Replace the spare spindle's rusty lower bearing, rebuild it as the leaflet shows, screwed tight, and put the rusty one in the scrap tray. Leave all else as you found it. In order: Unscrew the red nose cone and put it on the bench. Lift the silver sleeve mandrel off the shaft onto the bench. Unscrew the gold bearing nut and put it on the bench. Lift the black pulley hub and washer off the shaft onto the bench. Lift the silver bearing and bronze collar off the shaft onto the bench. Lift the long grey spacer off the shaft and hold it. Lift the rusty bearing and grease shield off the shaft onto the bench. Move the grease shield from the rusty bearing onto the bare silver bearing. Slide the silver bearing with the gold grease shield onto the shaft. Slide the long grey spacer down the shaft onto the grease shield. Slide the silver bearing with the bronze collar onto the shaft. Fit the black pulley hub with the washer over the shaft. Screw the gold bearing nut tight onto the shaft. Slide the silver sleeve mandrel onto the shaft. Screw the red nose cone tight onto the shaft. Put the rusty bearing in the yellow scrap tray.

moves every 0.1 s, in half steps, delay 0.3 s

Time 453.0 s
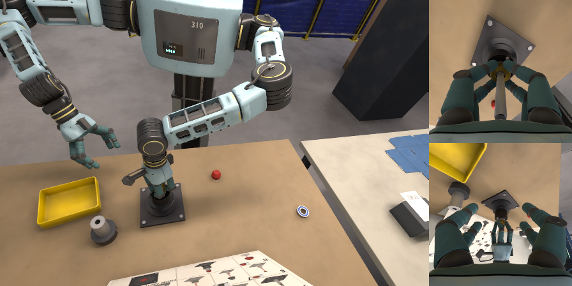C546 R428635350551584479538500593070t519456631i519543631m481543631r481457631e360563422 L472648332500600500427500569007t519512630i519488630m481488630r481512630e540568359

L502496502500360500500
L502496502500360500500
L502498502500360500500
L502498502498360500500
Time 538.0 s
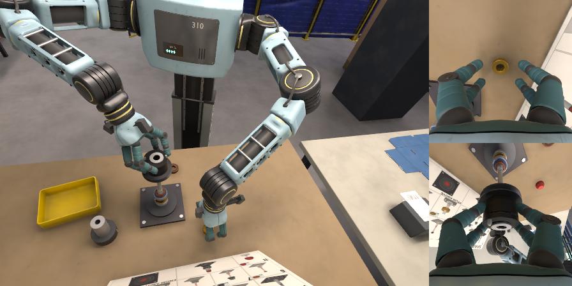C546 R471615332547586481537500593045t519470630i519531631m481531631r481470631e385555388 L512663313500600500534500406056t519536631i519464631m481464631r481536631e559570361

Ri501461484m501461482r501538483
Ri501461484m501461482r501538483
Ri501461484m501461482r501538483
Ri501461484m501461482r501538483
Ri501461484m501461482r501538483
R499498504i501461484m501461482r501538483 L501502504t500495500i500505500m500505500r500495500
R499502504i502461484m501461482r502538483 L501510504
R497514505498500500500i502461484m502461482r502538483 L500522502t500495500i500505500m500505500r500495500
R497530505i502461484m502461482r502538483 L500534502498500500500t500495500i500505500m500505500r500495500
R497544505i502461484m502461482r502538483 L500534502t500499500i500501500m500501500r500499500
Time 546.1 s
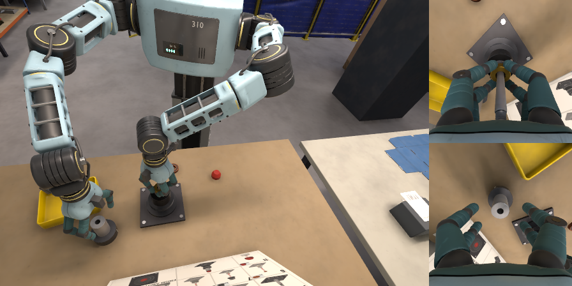C546 R435646307501600500520500598070t519457631i519543631m481543631r481457631e408569376 L472647332500600500584500445008t519512630i519488630m481488630r481512630e536559359

L500498502500640500500e500508500
L500496502500640500500
L500496502500640500500
L500498502500640500500
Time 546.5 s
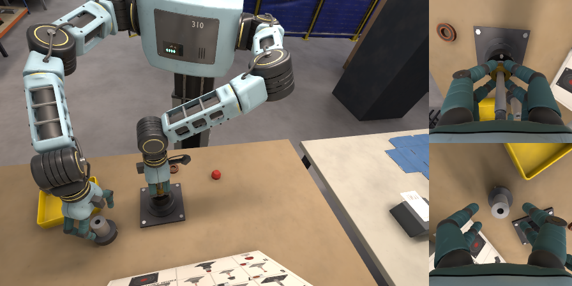C546 R435646306500600500520500598070t519457631i519543631m481543631r481457631e408569376 L472647332500600500517500402008t519512630i519488630m481488630r481512630e537561359

L500498502498640500500
L501498504498640500500
L501498504500640500500
L500498502500640500500
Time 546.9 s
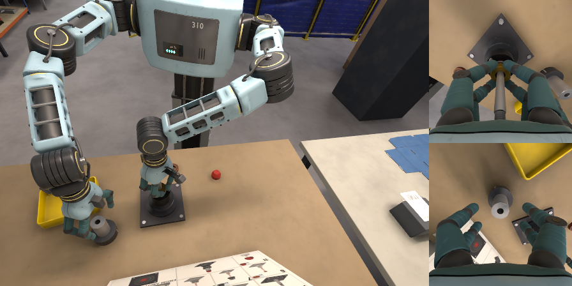C546 R435646306501600500520500598070t519457631i519543631m481543631r481457631e408569376 L472647332500600500439500421008t519512630i519488630m481488630r481512630e538563359

L500496502500640500500
L500496502500640500500
L500498502500640500500e498502498
L500498502500640500500
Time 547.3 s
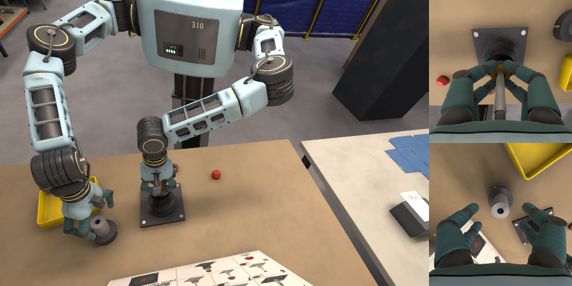C546 R435646306500600500520500598070t519457631i519543631m481543631r481457631e408569376 L472647332500600500400500492008t519512630i519488630m481488630r481512630e539564359

L500498502500640500500
L500498502500640500500
L500498502500640500500
L500496502500640500500
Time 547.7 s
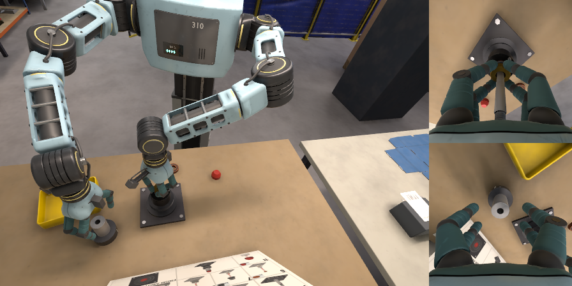C546 R435646307500600500520500598070t519457631i519543631m481543631r481457631e408569376 L472647332500600500427500569008t519512630i519488630m481488630r481512630e539565359

L500496502500640500500
L500498502500640500500
L500498502500640500500
L500498502500632500500
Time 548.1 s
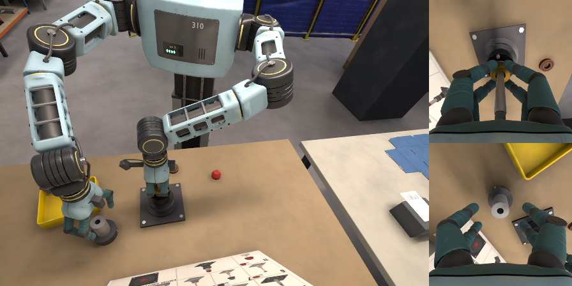C546 R435646306500600500520500598070t519457631i519543631m481543631r481457631e408569376 L472647332500600500502500600008t519512630i519488630m481488630r481512630e539566359

L500498502500594500500
hold
hold
hold
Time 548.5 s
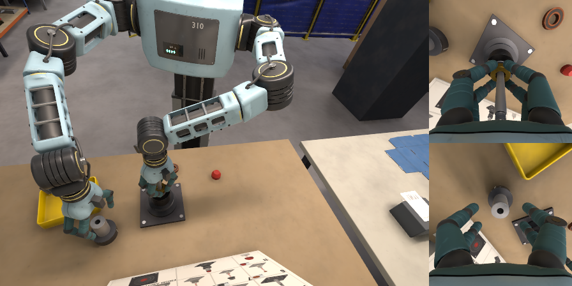C546 R435646307500600500520500598070t519457631i519543631m481543631r481457631e408569376 L472647332500600500575500566008t519512630i519488630m481488630r481512630e540567359

hold
L500498502500498500500t500494498i501510496m501510496r501489496
L500498502500494500500t500498500i500504499m500503499r500496499
L500498502500492500500t500501500i500499500m500499500r500501500
L501498504500484500500t500503500i500497500m500497500r500503500
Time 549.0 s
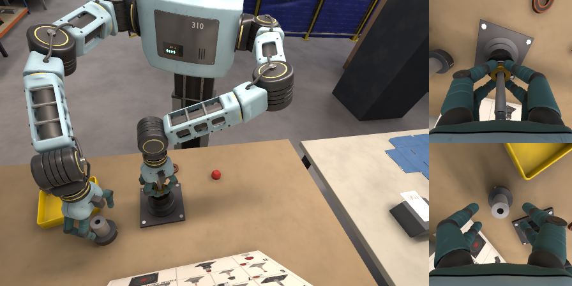C546 R435646307500600500520500598070t519457631i519543631m481543631r481457631e408569376 L472647332500600500587500549008t519512630i519488630m481488630r481512630e540568359

L501498504500448500500t500505500i500495500m500495500r500505500e496492501
L501498504500408500500t499509500i500490500m500491500r500510500
L500498502500376500500t499509500i500489500m500490500r500510500
L500500502500364500500t500505500i500493500m500494500r500506500
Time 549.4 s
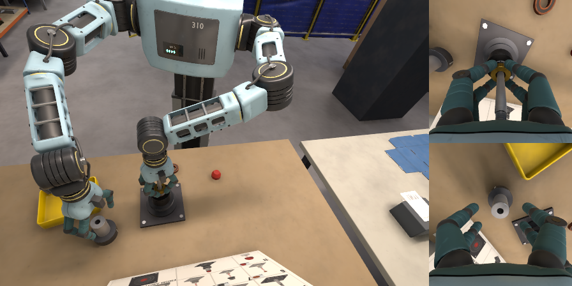C546 R435646307500600500520500598070t519457631i519543631m481543631r481457631e408569376 L472647332500600500585500553011t519514631i519486630m481486630r481514631e540568359

L502500502498362500500i500498500r500502500
L503500504498362500500i500501501m500500501
L503498504498362500500
L501498504500362502500
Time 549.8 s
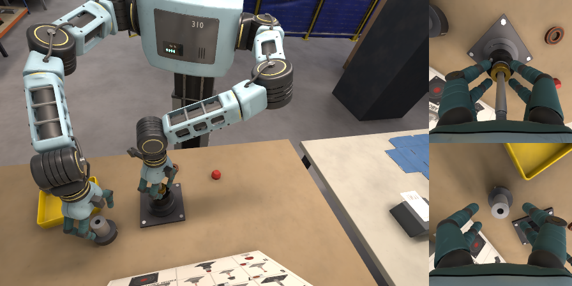C546 R434646307501600500520500598070t519457631i519543631m481543631r481457631e408569376 L472647332500600500538500593031t518523631i519476630m481477630r481523631e539566359

L500498502500362502500e494492499
L500498502500362500500
L502498502500362500500
L502498502500362500500
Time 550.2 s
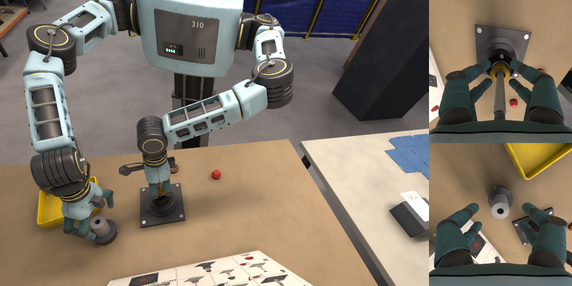C546 R435646306501600500520500598070t519457631i519543631m481543631r481457631e408569376 L472647332500600500458500591030t519523631i519477631m481477631r481524631e539566359

L500498502500362500500
L500498502500360500500
L500498502500360500500
L503500504500362500500
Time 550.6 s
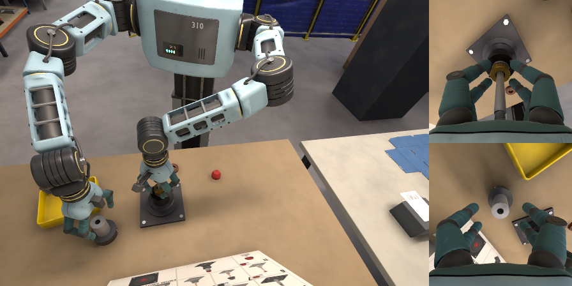C546 R434646307501600500520500598070t519457631i519543631m481543631r481457631e408569376 L472647332500600500405500530030t519523631i519477631m481477631r481524631e539564359

L503500504500362500500
L502500502500362500500e492488501
L500498502500362500500
L500498502500362500500
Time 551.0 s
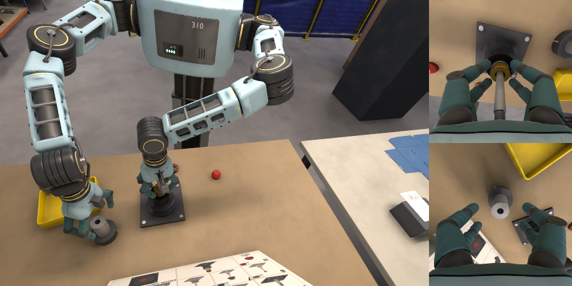C546 R435646306501600500520500598070t519457631i519543631m481543631r481457631e408569376 L472647332500600500413500450030t519523631i519477631m481477631r481524631e539564359

L500498502500362500500
L500498502500362500500
L503498504500362500500
L502498502500362500500
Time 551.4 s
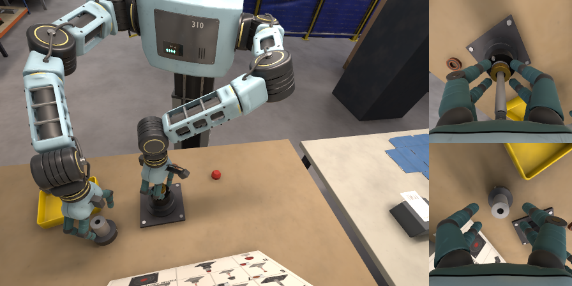C546 R435646306501600500520500598070t519457631i519543631m481543631r481457631e408569376 L472647332500600500478500403030t519523631i519477631m481477631r481524631e538561359

L500498502500362500500
L500500502500368500500
L500500502500406500500
hold
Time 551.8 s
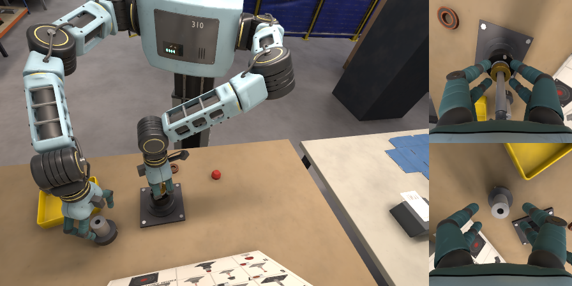C546 R435646306501600500520500598070t519457631i519543631m481543631r481457631e408569376 L472647332500600499556500417030t519523631i519477631m481477631r481524631e537560359

hold
L503498504
hold
hold
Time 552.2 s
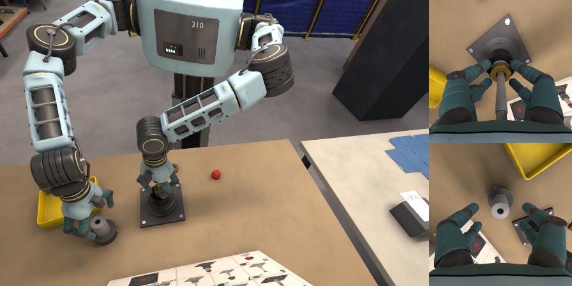C546 R434646307501600500520500598070t519457631i519543631m481543631r481457631e408569376 L472647332500600499594500465030t519523631i519477631m481477631r481524631e536559360

Lt500495501i500506500m500507500r500495501
Lt500489501i500512500m500513500r500489501
Lt500489500r500488500
Lt500497498i500506498m500506498r500494498
Lt500494497i500510496m500510495r500490496
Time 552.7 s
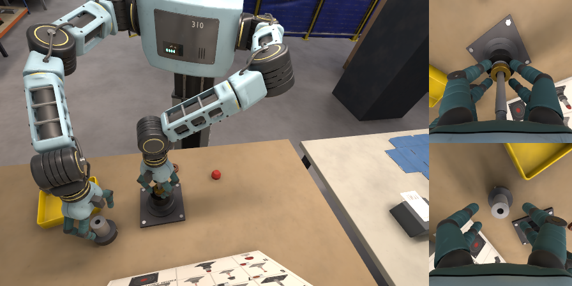C546 R435646307501600500520500598070t519457631i519543631m481543631r481457631e408569376 L472647332500600500594500465025t519521631i519480631m481480631r481522631e536559359

Lt500490496i500516493m500517492r500485493
L502498502500506500500t500493498i500511496m500513495r500489496
L502498502500546500500i500511496r500489496
L502498502500590502500t499495498
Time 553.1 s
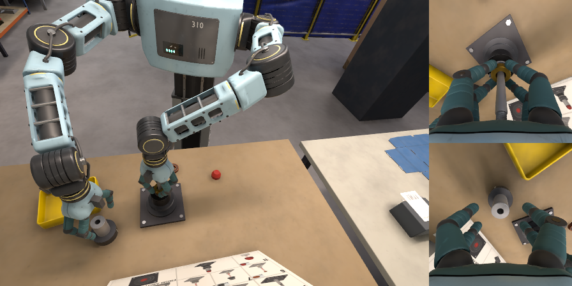C546 R434646306501600500520500598070t519457631i519543631m481543631r481457631e408569376 L472647332500600500594500465010t519514630i519487631m481487631r481514631e536559359

L502498502500624502500
L502498502500636500500t499493498i500512495m500512495r500488495
L502498502500640500500t499492497i500514494m500514494r500486494
L500498502500640500500t499491496i500516492m500516492r500484492
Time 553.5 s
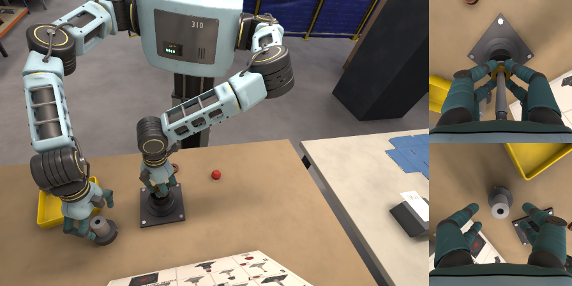C546 R434646307501600500520500598070t519457631i519543631m481543631r481457631e408569376 L472647332500600500578500438008t519512630i519488631m481488630r481513631e536559359

L500498502500640500500r500485493e498506500
L500498502498640500500
L500498502498640500500m500516493
L500498502498640500500
